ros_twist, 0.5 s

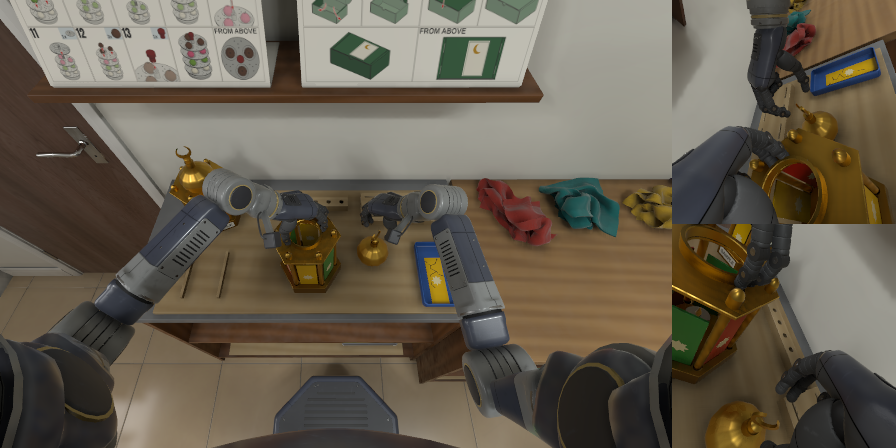R 510 -108 159, 0 0 -100, 71 70 0, 48, tips 15 15 124, 24 78 125, 6 78 125, -10 40 66, -22 39 60. L 467 74 212, 0 0 -100, -49 87 0, 73, tips 16 -3 124, 24 -91 125, 6 -91 125, -10 -43 56, -22 -42 51. Base. Head 0 57. Camera 104 0 818, 54 0 -84, 0 -100 0

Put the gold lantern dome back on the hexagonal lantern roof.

right_twist: {linear: {x: 0.000, y: 0.000, z: 0.000}, angular: {x: 0.00, y: 0.00, z: 0.00}}
right_gripper: {position: 0.048}
right_thumb: {thumb_x: 0.000, thumb_y: 0.000, thumb_z: 0.000}
right_index: {index_x: 0.000, index_y: 0.000, index_z: 0.000}
right_middle: {middle_x: 0.000, middle_y: 0.000, middle_z: 0.000}
right_ring: {ring_x: 0.000, ring_y: 0.000, ring_z: 0.000}
right_little: {little_x: 0.000, little_y: 0.000, little_z: 0.000}
left_twist: {linear: {x: 0.002, y: -0.001, z: -0.016}, angular: {x: 0.00, y: 0.00, z: -0.01}}
left_gripper: {position: 0.058}
left_thumb: {thumb_x: -0.002, thumb_y: 0.000, thumb_z: 0.002}
left_index: {index_x: 0.000, index_y: 0.002, index_z: 0.000}
left_middle: {middle_x: 0.000, middle_y: 0.000, middle_z: 0.000}
left_ring: {ring_x: 0.000, ring_y: 0.000, ring_z: 0.000}
left_little: {little_x: 0.000, little_y: 0.000, little_z: 0.000}
cmd_vel: {linear: {x: 0.000, y: 0.000}, angular: {z: 0.000}}
head: {pan: 0.00, tilt: 0.00}
